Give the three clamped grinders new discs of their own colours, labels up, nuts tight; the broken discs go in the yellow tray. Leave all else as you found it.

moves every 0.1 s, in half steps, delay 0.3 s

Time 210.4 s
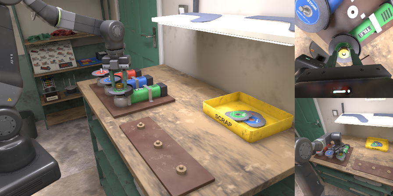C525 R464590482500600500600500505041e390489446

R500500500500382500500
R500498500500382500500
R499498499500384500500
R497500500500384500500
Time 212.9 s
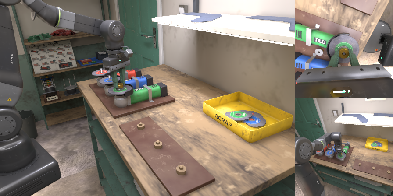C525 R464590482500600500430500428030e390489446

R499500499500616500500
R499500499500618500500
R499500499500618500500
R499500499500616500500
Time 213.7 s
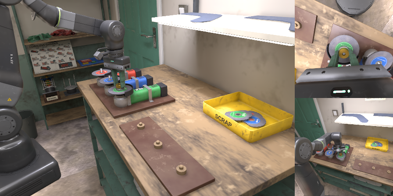C525 R464590482500600500435500576030e390489446

R499500499500616500500
R499500499500616500500
R499500499500616500500
R499500499500618500500
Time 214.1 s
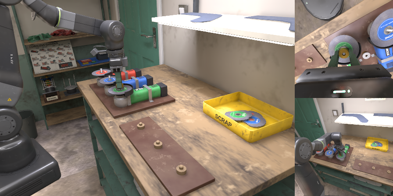C525 R464590482500600500515500599030e390489446

R499500499500618500500
R499500499500616500500
R499500499500616500500
R499500499500618500500
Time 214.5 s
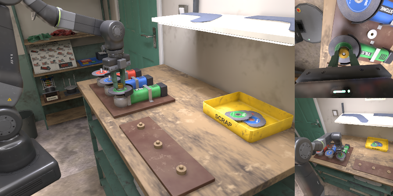C525 R464590482500600500585500553030e390489446

R499500499500618500500
R499498499500608500500
R499498499500568500500
R499498499500526500500
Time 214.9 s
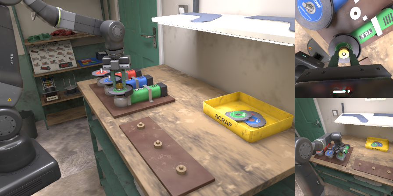C525 R464590482500600500596500471030e390489446

hold
hold
R499498499500500500511
hold
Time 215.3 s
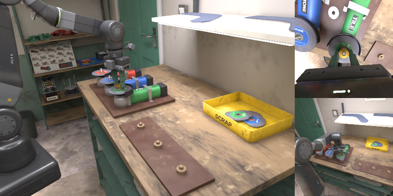C525 R464590482500600500576500435030e390489446

hold
hold
R499500499500492500500
R497500500500452500500
R497500500500410500500
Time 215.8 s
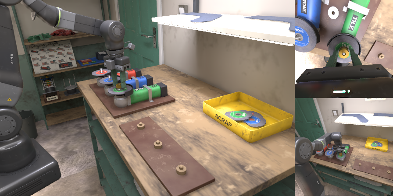C525 R464590482500600500576500435041e390489446

R499498499500388500500
R499498499500384500500
R499498499500384500500
R499500499500384500500
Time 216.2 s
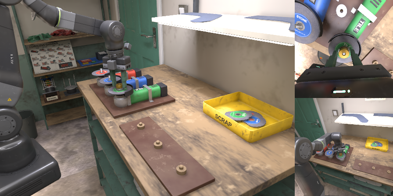C525 R464590482500600500596500473041e390489446

R500500500500384500500
R500498500500382500500
R497498500500382500500
R497498500500384500500
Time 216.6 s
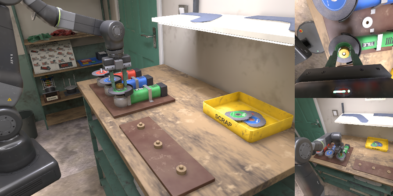C525 R464590482500600500583500555041e390490446

R499500499500384500500
R499500499500384500500
R499500499500384500500
R499498499500382500500
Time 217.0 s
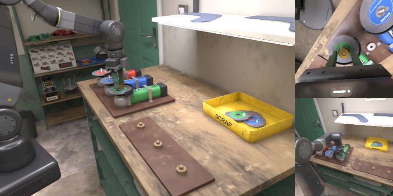C525 R464590482500600500513500599041e390489446

R499498499500382500500
R499498499500384500500
R500498500500384500500
R500500500500384500500
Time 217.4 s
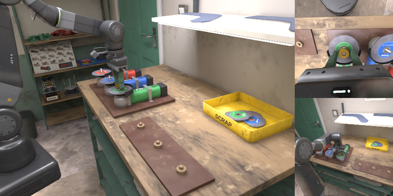C525 R464590482500600500433500574041e390489446

R497500500500384500500
R497498500499384499500
R499498499500382497500
R499500499500390500460
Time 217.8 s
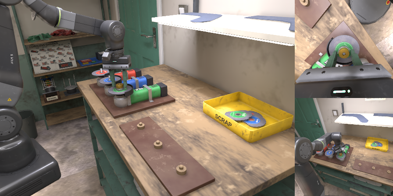C525 R464590482500600500400500498041e390490446

R499500499500432500500
R499498499500474500500
R499498499
hold
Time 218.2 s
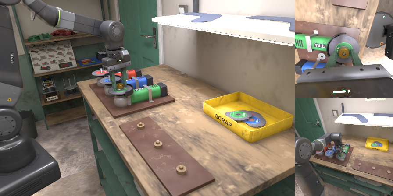C525 R464590482500600500431500427041e390489446

hold
R499500499500508500500
R499500499500548500500
R499500499500592500500
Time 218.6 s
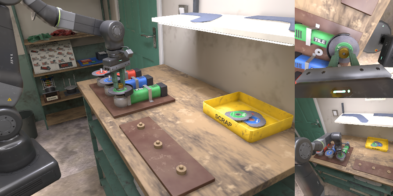C525 R464590482500600500435500424030e390489446

R499500499500612500500
R499500499500616500500
R499500499500616500500
R499500499500618500500
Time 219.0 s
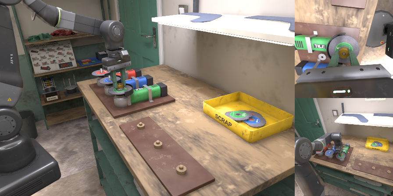C525 R464590482500600500409500459030e390489446

R499500499500618500500
R499500499501616499500
R499500499501616499500
R499500499500616500500
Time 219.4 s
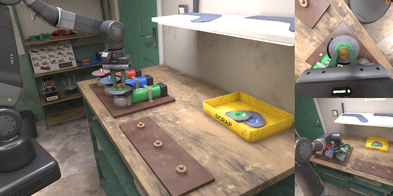C525 R464590482500600500409500542030e390490446

R499500499500618500500
R499500499500618500500
R499500499500616500500
R499500499500616500500
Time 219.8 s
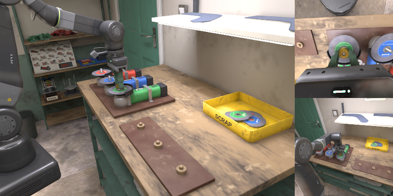C525 R464590482500600500472500596030e390489446

R499500499500618500500
R499500499501618499500
R499500499501616499500
R499500499501616499500
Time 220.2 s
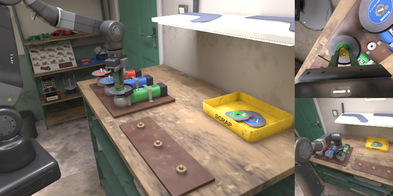C525 R464591482500600500555500584030e390490446

R499500499500616500500
R499500499500618500500
R499500499500618500500
R499500499500608500500
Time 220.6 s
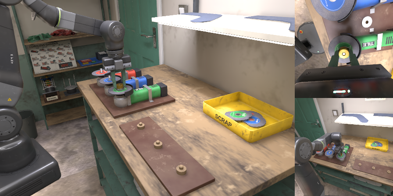C525 R464591482500600500599500514030e390490446

R499500499500568500500
R499498499500526500500
hold
hold
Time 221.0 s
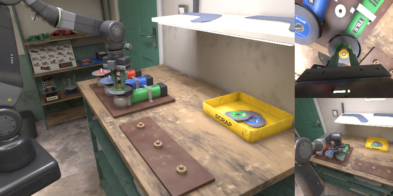C525 R464591482500600500579500439030e390490446

R499498499500500500511
hold
hold
hold
R499500499500492500500
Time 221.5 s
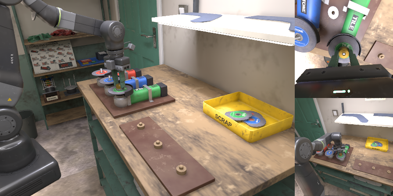C525 R464591482500600500576500435030e390490446

R497500500500452500500
R497500500500410500500
R499498499500388500500
R499498499500384500500
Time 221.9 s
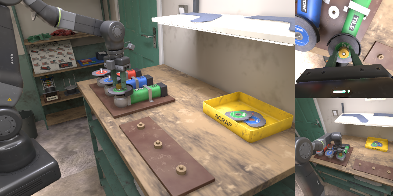C525 R464591482500600500584500446041e390490446

R499498499500384500500
R499500499500384500500
R500500500500384500500
R500498500500382500500
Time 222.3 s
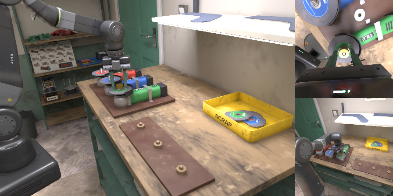C525 R464591482500600500596500526041e390490446

R499498499500382500500
R499498499500384500500
R497500500500384500500
R497500500500384500500
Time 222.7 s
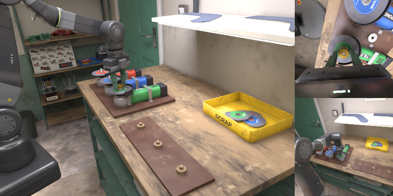C525 R464591482500600500543500590041e390490446

R499498499500384500500
R499498499500384500500
R499498499500382500500
R499500499500382500500
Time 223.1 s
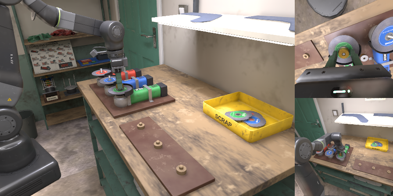C525 R464591482500600500460500592041e390489446

R499500499499384499500
R499500501499384499500
R499498501500384500500
R499498499500384500500
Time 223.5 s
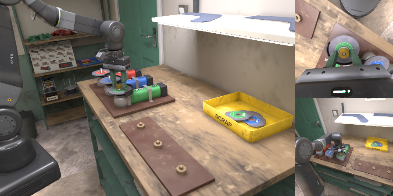C525 R464591482500600500405500530041e390489446

R499498499500384500500
R499498499500390500460
R499500499500430500500
R499500499500474500500
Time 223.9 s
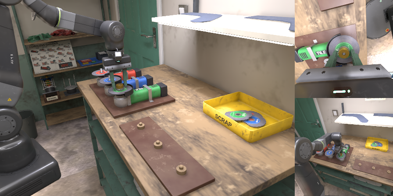C525 R464591482500600500415500448041e390490446

hold
R499498499500508500500
R499500499500544500500
R499500499500584500500
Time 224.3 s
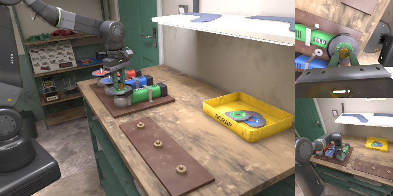C525 R464591482500600500435500424030e390490446

R499500499500604500500
R499500499500608500500
R499500499500608500500
R499500499500608500500
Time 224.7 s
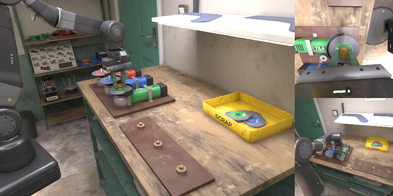C525 R464591482500600500406500465030e390490446

R499500499500606500500
R499500499500606500500
R499500499500608500500
R499500499500608500500
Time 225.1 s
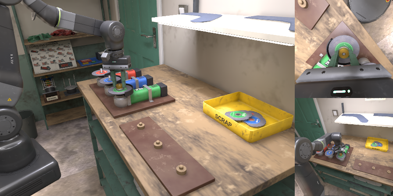C525 R464591482500600500409500542030e390490446

R499500499500608500500
R499500499500608500500
R499500499500608500500
R499500499500608500500
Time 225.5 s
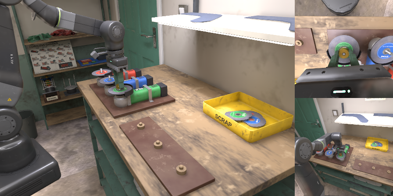C525 R464591482500600500466500594030e390490446

R499500499500608500500
R499500499500608500500
R499500499500608500500
R499500499500600500500
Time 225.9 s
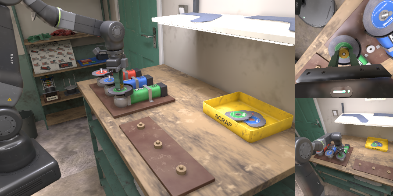C525 R464591482500600500543500590030e390490446

R499498499500564500500
hold
hold
hold
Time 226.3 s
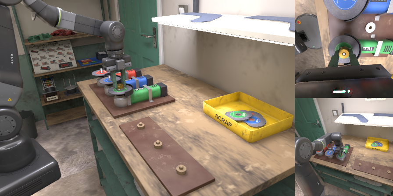C525 R464591482500600500589500545030e390490446

R499498499500540500500
R499500499500578500500
R499500499500590500500
R499498499500588500500
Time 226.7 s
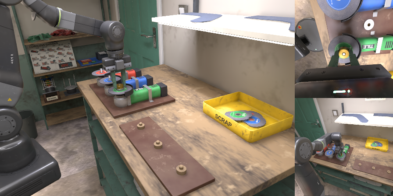C525 R464591482500600500594500534030e390490446

R499498499500582500500
R499498499500572500500
R499500499500562500500
R499500499500550500500
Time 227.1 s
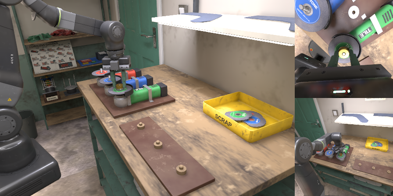C525 R464591482500600500596500473031e390490446

R500500500500530500500
hold
hold
R500498500501504499518
